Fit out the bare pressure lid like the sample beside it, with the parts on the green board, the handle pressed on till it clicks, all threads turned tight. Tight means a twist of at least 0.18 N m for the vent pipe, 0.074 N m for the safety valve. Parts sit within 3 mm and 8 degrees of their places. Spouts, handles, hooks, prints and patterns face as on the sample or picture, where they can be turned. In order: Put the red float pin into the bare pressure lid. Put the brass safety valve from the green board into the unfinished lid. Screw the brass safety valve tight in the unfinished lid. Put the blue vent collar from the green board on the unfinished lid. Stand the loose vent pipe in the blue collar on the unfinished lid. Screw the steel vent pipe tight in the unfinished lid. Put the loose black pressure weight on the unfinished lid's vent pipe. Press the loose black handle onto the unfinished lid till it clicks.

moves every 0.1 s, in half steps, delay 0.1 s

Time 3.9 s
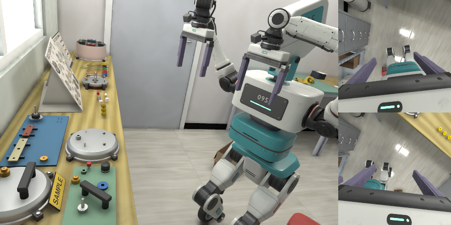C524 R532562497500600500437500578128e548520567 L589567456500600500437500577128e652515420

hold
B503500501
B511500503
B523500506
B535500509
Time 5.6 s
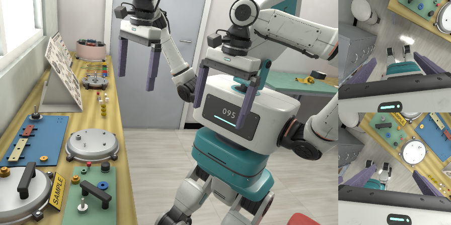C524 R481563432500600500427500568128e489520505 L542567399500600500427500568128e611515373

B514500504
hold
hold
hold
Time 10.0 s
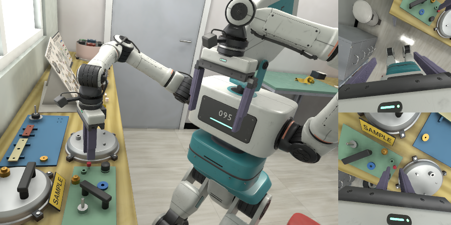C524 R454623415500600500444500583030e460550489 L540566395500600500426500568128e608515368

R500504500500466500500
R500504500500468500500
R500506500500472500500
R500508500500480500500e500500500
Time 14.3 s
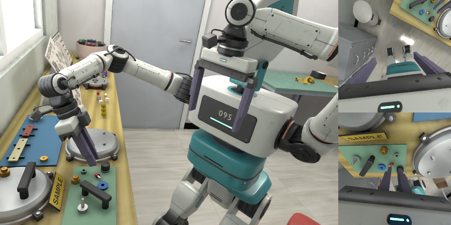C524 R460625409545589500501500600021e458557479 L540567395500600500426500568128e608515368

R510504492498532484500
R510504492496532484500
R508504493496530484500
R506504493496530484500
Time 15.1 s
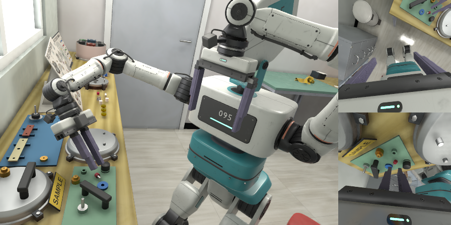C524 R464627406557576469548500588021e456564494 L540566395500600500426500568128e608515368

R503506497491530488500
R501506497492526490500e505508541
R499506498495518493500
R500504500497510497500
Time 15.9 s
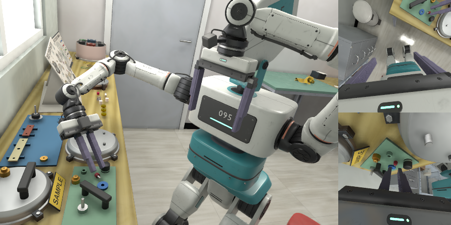C524 R464629405554567449569500573021e457568507 L540567395500600500426500568128e608515368

R497520499499490498500
R500524500
R500522500500498500500
R500514500
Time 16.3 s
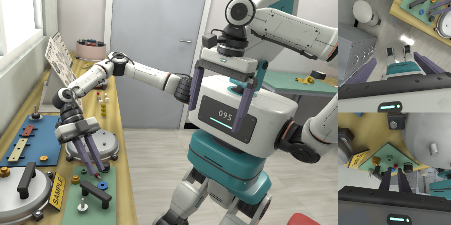C524 R464632405557567451565500576021e456569504 L540567395500600500426500568128e608515368

R500510500
R500506500
hold
hold
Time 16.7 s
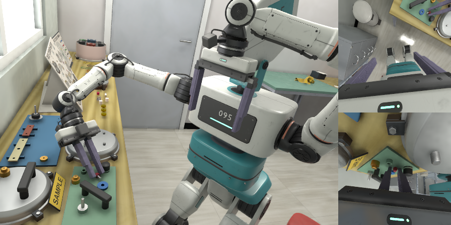C524 R464635405557567452565500576021e456570504 L540567395500600500426500568128e608515368

R500500500500500500490
hold
R501500502
hold
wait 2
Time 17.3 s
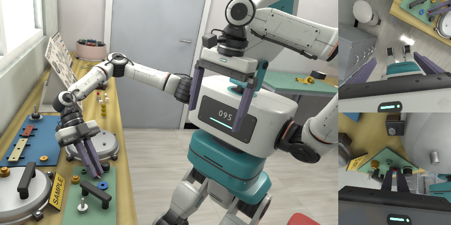C524 R464635405556567451565500576013e456570504 L540567395500600500426500568128e608515368

R500490500507498508497
R500478500513496516497
R500466500518494523497e502468484
R497462503521494526497e504462477
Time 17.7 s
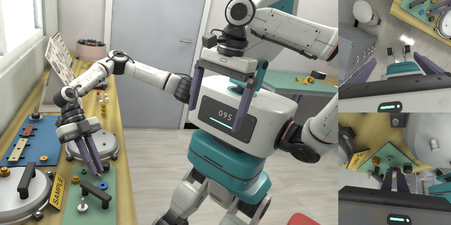C524 R464632406552574457564500577013e456567503 L540566395500600500426500568128e608515368

R491456510522492528497e507452476
R486452519523492530497e511450478
R479454528523494530497e513452484
R474462536523494530497
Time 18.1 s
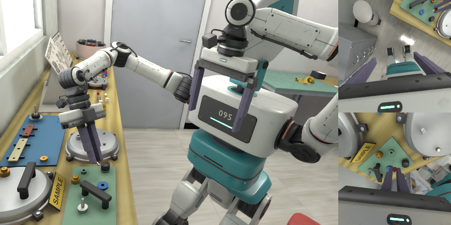C524 R461622408536589473559500580013e458558499 L540567395500600500426500568128e608515368

R468470545523492530497
R466476550523492530497e508482503
R465482553521492531497
R463488553521492531497
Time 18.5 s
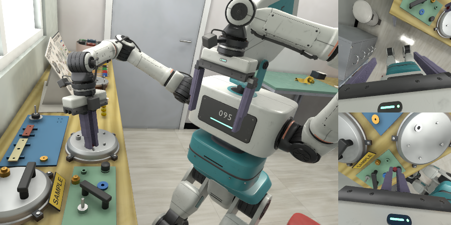C524 R455616418515598490555500583013e460550498 L540567395500600500426500568128e608515368

R461494554521494531497
R461496554519494531497
R461498554520492533497e502500516
R463502553520492533497e500506515
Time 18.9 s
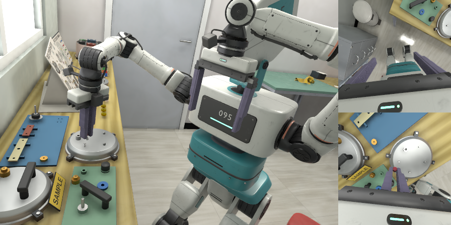C524 R446614430492600504551500586013e462548501 L540567395500600500426500568128e608515368

R467506547519494531497
R470508544517494532497
R474510538518492534497
R477514533518492534497
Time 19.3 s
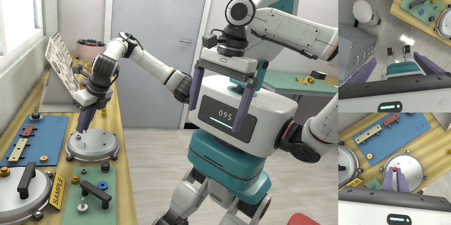C524 R439615440467593516546501589013e462548504 L540567395500600500426500568128e608515368

R483518522517494532497
R491520514515494533497
R494516507514494529497
R498512501511496522497
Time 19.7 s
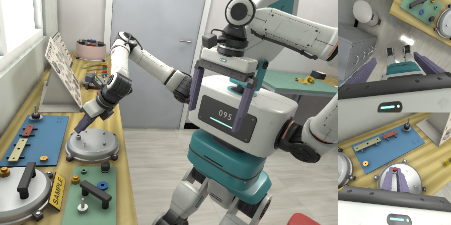C524 R436619445445580525541500591013e462548501 L540567395500600500426500568128e608515368

R500508500506498510497
R501504502501498502506
hold
R500500500
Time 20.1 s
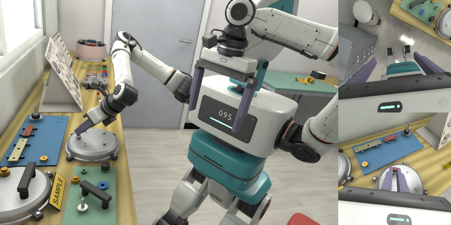C524 R436621445439575526539500592013e462547497 L540567395500600500426500568128e608515368

hold
R500502500
R498504501
R498508501
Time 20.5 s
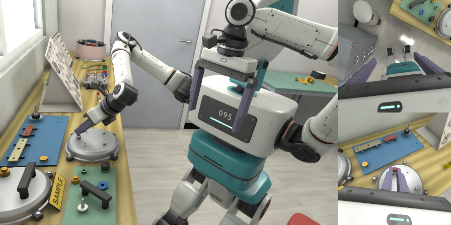C524 R436621445439575526539500592013e462547497 L540567395500600500426500568128e608515368

R500510500
R500510500e502498493
R500510500
R500512500500500500500
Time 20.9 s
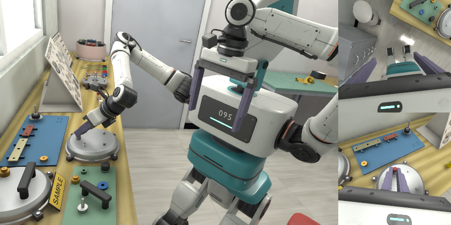C524 R435623445439575526539500592013e461547497 L540567395500600500426500568128e608515368

R500512500
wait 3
R500502500500500500514
hold
hold
